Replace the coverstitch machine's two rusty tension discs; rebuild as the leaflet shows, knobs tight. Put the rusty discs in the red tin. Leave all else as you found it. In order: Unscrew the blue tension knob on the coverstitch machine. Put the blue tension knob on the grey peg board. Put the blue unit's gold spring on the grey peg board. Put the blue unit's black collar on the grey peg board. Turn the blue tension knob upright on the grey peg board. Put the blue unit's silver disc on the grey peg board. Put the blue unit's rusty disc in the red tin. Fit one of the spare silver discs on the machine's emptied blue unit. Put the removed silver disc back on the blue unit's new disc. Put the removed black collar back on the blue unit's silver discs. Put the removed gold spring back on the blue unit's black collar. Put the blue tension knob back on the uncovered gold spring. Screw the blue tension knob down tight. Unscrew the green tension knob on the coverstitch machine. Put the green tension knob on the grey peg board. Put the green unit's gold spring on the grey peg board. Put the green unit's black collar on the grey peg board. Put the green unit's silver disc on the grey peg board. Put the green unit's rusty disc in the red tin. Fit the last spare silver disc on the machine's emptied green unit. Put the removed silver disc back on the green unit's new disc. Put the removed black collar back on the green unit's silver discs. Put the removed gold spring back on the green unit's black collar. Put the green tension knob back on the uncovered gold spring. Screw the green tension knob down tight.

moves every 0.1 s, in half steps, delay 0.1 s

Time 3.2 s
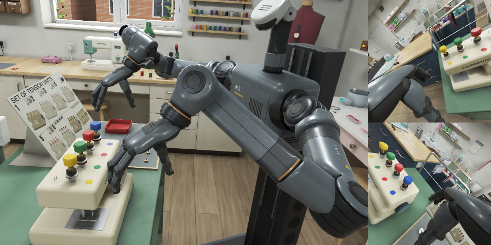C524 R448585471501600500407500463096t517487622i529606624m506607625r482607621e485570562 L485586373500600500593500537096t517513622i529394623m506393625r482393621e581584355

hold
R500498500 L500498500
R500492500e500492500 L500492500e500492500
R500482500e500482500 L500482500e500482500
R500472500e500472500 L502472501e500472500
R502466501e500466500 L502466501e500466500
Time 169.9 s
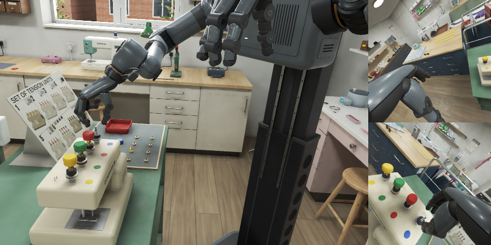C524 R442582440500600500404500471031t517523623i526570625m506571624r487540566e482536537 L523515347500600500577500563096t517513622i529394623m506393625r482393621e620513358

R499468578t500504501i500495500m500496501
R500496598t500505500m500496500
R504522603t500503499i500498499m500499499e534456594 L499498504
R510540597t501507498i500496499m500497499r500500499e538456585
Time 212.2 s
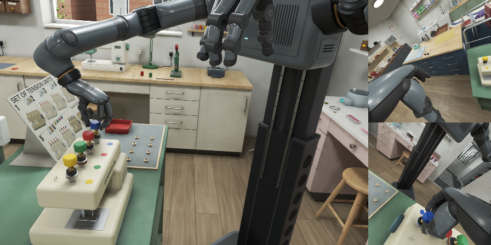C524 R442587439500600499600500495027t517521623i525565624m506564625r487540567e469518504 L523515347500600500577500563096t517513622i529394623m506393625r482393621e620513358

R500500500500510500500i500496500m500500499
R499500502500540500500i500495500e494498537
R499500502500572500500t500506500i500499500m500496499
R499500502498596499500t501512498i500496498m500493498r500500497
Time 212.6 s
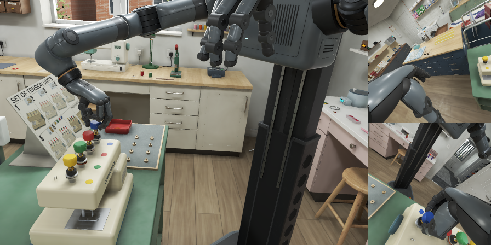C524 R442587439499600500595501468024t516521623i525562625m506563625r487540567e468518511 L523515347500600500577500563096t517513622i529394623m506393625r482393621e620513358

R497498500498608499500t502517496i500493497m500490497e505494611
R498498499498610499500r500500497
R500498500498608499500t502514497m500490496r500500497
R499498502497596500500t501513497r500500497 L500500500
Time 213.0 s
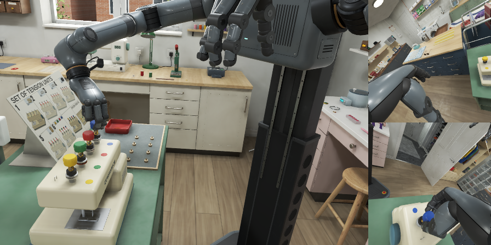C524 R442588438500600501552501414021t517525623i525563624m506563625r487540564e470516533 L523515347500600500577500563096t517513622i529394623m506393625r482393621e620514358

R498498503497584500500r500500497
R500498503497578500500r500500497
R502498501498576499500e524526539
R503498502498578499500r500501497e537570531 L499498504
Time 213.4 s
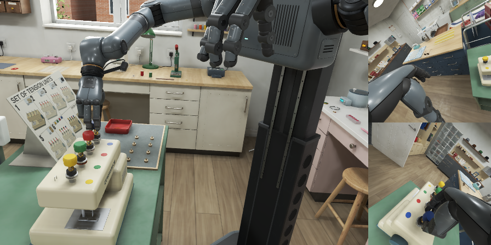C524 R442588438501600501485501401021t516525623i525563624m506563625r487540559e474515543 L523515347500600500577500563096t517513622i529394623m506393625r482393621e620513358

R500498503497586500500e545592519
R500498503499598502500
R500498503499606502500t502513497r500501499
R500498503499612502500
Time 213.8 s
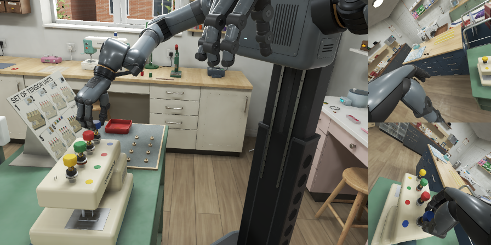C524 R442588438501600500433501426021t516525623i525563625m506563625r487541557e482533542 L523515347501600500577500563096t517513622i529394623m506393625r482393621e620513358

R500498503500614500500
R500498503500612500500e517558409
R503498502502606501500t500507499i500495499m500494498 L504498501
R504498501502594501500t500501500i500499500m500499500
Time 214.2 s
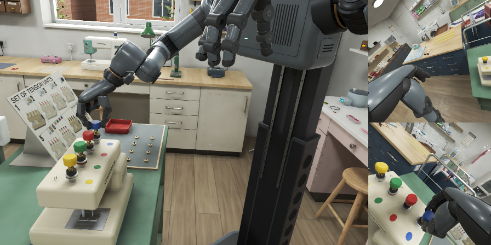C524 R441587438501600499400501499021t517525623i525563625m506563625r487542557e486546525 L523515347501600500577500563096t517513622i529394623m506393625r482393621e620513358

R504500501502568501500t500499500i500501500m500501500
R504500501503534500500t500499500i500502500m500502500
R503500502503494500500t500498500i500502500m500502500e494496505
R503500502500454500500t500497500i500502500m500502500e486484549
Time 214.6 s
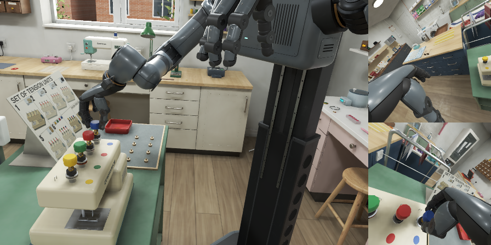C524 R441587438500600500407500537026t517523623i525566625m506566626r487542557e488549517 L523515347500600500578500563096t517513622i529394623m506393625r482393621e620513358

R502498501500422500500t500495500i501507500m500508499r500499503
R502498501500402500500t500498500i501508499r500499505
R502500501500392500500i501505499m500505499r500499505e484446596 L499500502
R503498500499390502500t500501500i500501500r500499506
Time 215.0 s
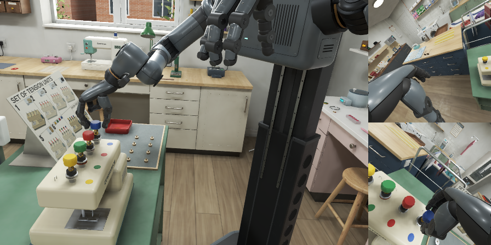C524 R442588438500600501402501478036t517520623i526573624m506573625r487541560e484541535 L523515348500600500578500563096t517513622i529394623m506393625r482393621e620513358

R503498500497390500500r500499505
R502498501498390499500
R499496502498396499500r500500502
R497498500498408499500
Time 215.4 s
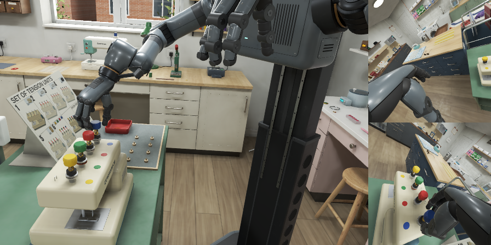C524 R443588438500600501449501414036t517521623i526573625m506573624r487540566e479526545 L523515348500600500578500563096t517513622i529394623m506393625r482393621e620513358

R497498500498416499500
R497498500500416500500
R497496500500416500500
R501498498500414500500
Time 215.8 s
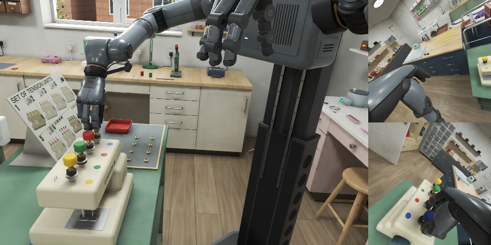C524 R442588439499600501510501401036t517521623i526573625m506573624r487540567e473518539 L523515347500600500577500563096t517513622i529394623m506393625r482393621e620513358

R501498498500404497500
R501498498501394498500
R501498498501388498500
R501498498501390498500t500502500i500497500m500497500
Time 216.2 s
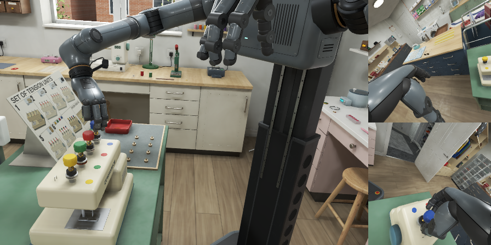C524 R442588439499600499580500440036t517521623i526573625m506573624r487540567e470521521 L523515348500600500577500563096t517513622i529394623m506393625r482393621e620513358

R504498498501400498500t500505500i499495500m500495500
R503498500503418500500i499495500
R503498500503452500500t500504500i499494500m500495500
Rt500499500i499494500m500495500
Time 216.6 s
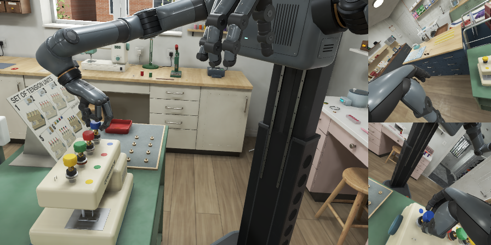C524 R442587439500600499600500491028t517524624i525568625m506568624r487540567e470520504 L523515347500600500577500563096t517513622i529394623m506393625r482393621e620513358

Ri499494500m500495500
R502498501i499494500m500495500
R500498500502504501500t500503499i500498499m500499499
R500500500502534501500t500510498i500497498m500498498r500500498e495498535
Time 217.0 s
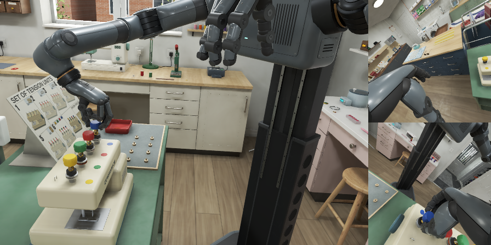C524 R442587439501600500600499494024t517522624i525562625m506564625r487540567e470520503 L523515348500600500577500563096t517513622i529394623m506393625r482393621e620513358

R500500500500568500500t501516497i500494498m500495498r500500497
R500498500498592499500m500495498
R500498500497604500500i499493498r500500497
R502498501497610500500t501514497i499491498m500493498r500500497e512492613
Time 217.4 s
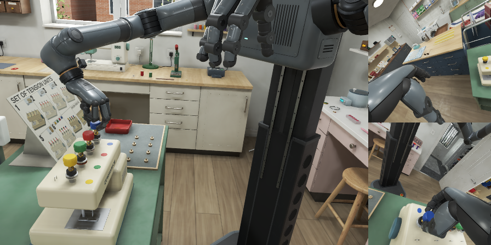C524 R442588439500600501583500445022t517525623i525563625m506564624r487540564e470521522 L523515347500600500578500563096t517513622i529394623m506393625r482393621e620513358

R500498500498610499500t501514496i499491497m500492497
R500498500498602499500t502514496r500500497
R500498500497590500500
R502498501499586502500e523510550 L499500502
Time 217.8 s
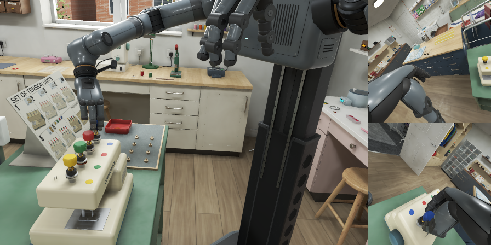C524 R443588438501600501521501402021t516526623i525563625m506564624r487540560e473518540 L523515347500600500577500563096t517513622i529394623m506393625r482393621e620513358

R504498501500586500500r500501498e540560537
R503498500497590500500e553592522
R502498501499598502500
R502498501500606500500t504514497r500501498
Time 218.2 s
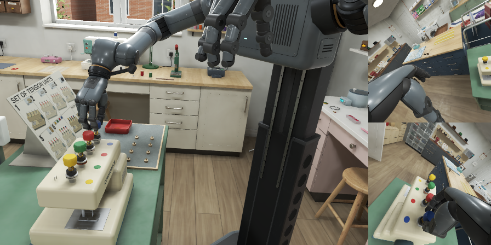C524 R442588438501600500457500410021t516526623i525563625m506565624r487541558e482533544 L522515347501600500577500563096t517513622i529394623m506393625r482393621e620513358

R502498501500612500500
R502498501502612501500
R503500500502612501500
R504500498502612501500t501510498i499492498m500493498r500501500 L504498501
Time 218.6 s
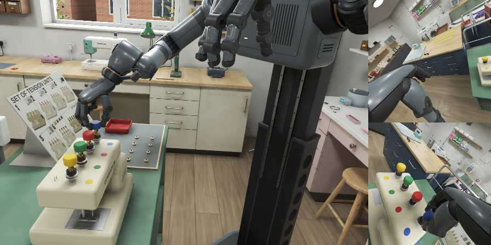C524 R442588438501600499405501469021t518526623i525564625m506565624r487542556e489548531 L522515347501600500577500563096t517513622i529394623m506393625r482393621e620513358

R504498498503600500500t500504499i500497499m500498499
R504498498503582500500t499500500i500501500m500501500r500499500e511520410
R504500498503550500500t500499500i500501500m500501500r500499500
R504500501503516500500t501498500i500501500m500501500
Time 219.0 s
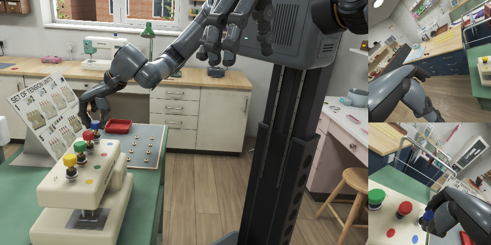C524 R441587437500600499407500537024t517525623i525566625m506567625r487542556e492553515 L523515347500600500578500563096t517513622i529394623m506393625r482393621e620513358

R503500502503474500500t501497500i500502500m500501500
R502500504503436500500t500495500i501506500m500504500r500500501
R501500506502410501500t499497500i501508499m500505499r500499505e482472592
R500498503500396500500i501505499
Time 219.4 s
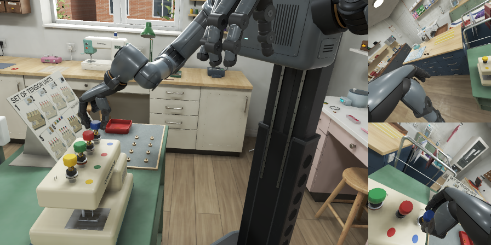C524 R442588438500600500400500498033t517521623i526571625m506571625r487541558e490550526 L523515347500600500577500563096t517513622i529394623m506393625r482393621e620513358

R502500501500390500500m500502500r500499505
R502500501500388500500i500499500r500499506e476436583
R500500503500388500500
R497496500497390500500
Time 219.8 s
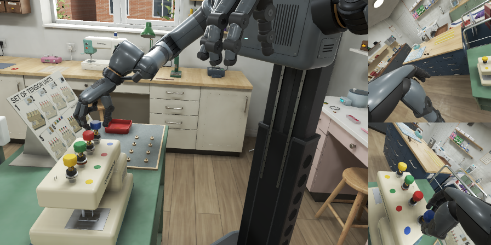C524 R443588438500600501426501433035t517521623i526573624m506573625r487540564e485537542 L523515348500600500577500563096t517513622i529394623m506393625r482393621e620513358

R497496500497398500500
R496498502500406500500
R496500499500410500500
R496498499500410500500
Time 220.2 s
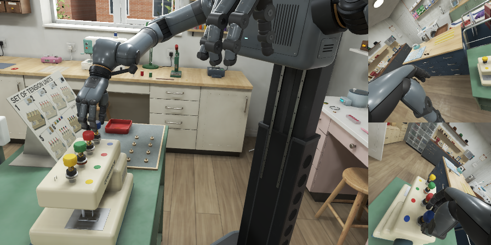C524 R442588438499600501491501400035t517521623i526572624m506573625r487540566e477524542 L523515348500600500577500563096t517513622i529394623m506393625r482393621e620513358

R500498500501408498500
R501498498501398498500
R501498498500390497500
R501498498501386498500
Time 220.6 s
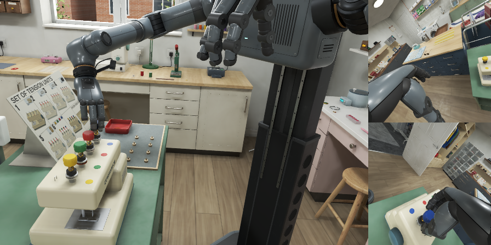C524 R442588439499600500558500418035t517521623i526572624m506573625r487540566e472524526 L523515348500600500577500563096t517513622i529394623m506393625r482393621e620513358

R502500497501388498500t500502500i500498500m500497500
R504498498503402500500t500505500i500496500m500495500
R503498500503420500500m500495500
R502498501502452501500t500501500i500496500m500495500
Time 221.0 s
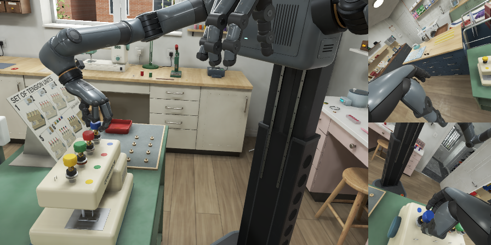C524 R442588438500600499598500480030t517523623i526570624m506570625r487540566e470522505 L523515347500600500577500563096t517513622i529394623m506393625r482393621e620513358

R503498500502482501500t500498500i500496500m500495500
R502498501i500496500m500495500
R502498501501498498500i500496500m500495500
Ri500496500m500495500
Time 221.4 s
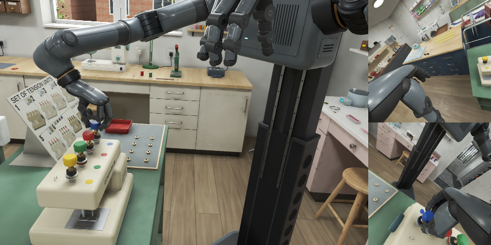C524 R442588438500600500600500494026t517522624i525565624m506564625r487540566e471522502 L523515348500600500577500563096t517513622i529394623m506393625r482393621e620513358

Ri500496500m500500499
R498500499500506500500i500495500m500501499
R497500500500534500500t500507499i500498499m500496498
R499500502500568500500t501512498i500496498m500493498r500500497
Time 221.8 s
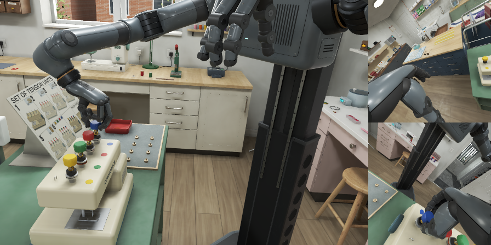C524 R442587438501600500600499490025t517521624i525563625m506563624r487540566e471523505 L523515347500600500577500563096t517513622i529394623m506393625r482393621e620513358

R499500502500592500500t501514497i500495498m500492498e501510600
R499498502500606500500t501514497i499493498r500500497
R499498502498610499500t501515497m500492497r500500497
R498498503497612500500r500500497
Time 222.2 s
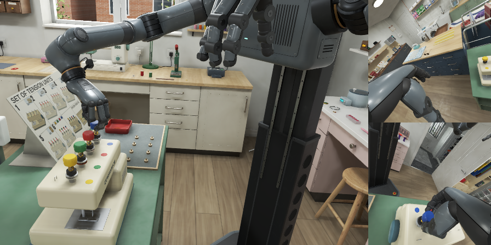C524 R442588438500600501563500422021t516524623i525563624m506562624r487540563e472525527 L523515347500600500577500563096t517513622i529394623m506393625r482393621e620513358

R498498506499604502500r500500497 L499500502
R499498504498596499500t502514497r500500497 L499500502
R500500503498594499500e534526553
R502500504497596500500e550564537
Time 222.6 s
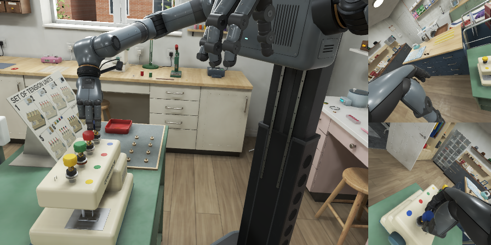C524 R442588438500600501503501400021t517525623i525563625m506563625r487540559e477526542 L523515347500600500577500563096t517513622i529394623m506393625r482393621e620513358

R502498504497600500500i499492497m500490496r500501499
R503500502500606500500
R503500502500610500500
R503500502500612500500r500501499
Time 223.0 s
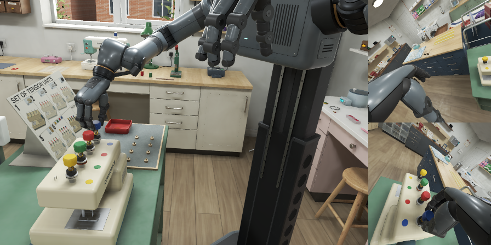C524 R442588438501600500434501425021t517525623i525564624m506563625r487541558e487542541 L522515347501600500577500563096t517513622i529394623m506393625r482393621e620513358

R503500502500612500500
R504500501500612500500 L504498501
R506500499502608501500t501508498i500495499m500494498
R506500499503596500500t500501500i500499500m500499500
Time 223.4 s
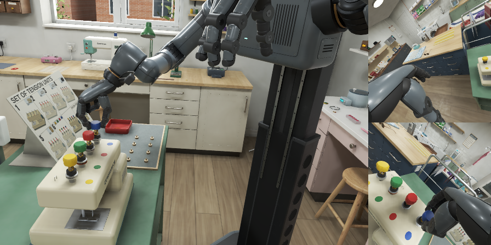C524 R441588438501600499400501497021t517525623i525564624m506562624r487542557e493554523 L523515347500600500578500563096t517513622i529394623m506393625r482393621e620513358

R506500499503572500500t500499500i500501500m500501500
R506500499502538501500t500499500i500502500m500501500e503502461
R504500501500498500500t500498500i500502500m500502500
R502500501500456500500t500497500i500502500m500501500
